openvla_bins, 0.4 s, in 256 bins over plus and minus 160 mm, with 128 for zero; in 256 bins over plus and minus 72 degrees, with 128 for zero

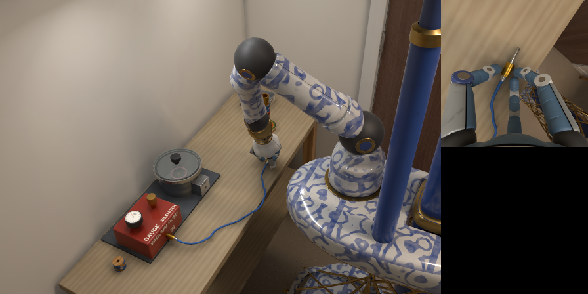R 176 46 1545, 28 51 81, 89 18 -42, 21, tips 0 -35 146, 11 0 148, -7 4 146. Base. Camera 1066, -9 -76 -64

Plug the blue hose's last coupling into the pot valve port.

128 130 129 128 128 128 37 128 128 128 128 128 128 128 128 128 128 128 128
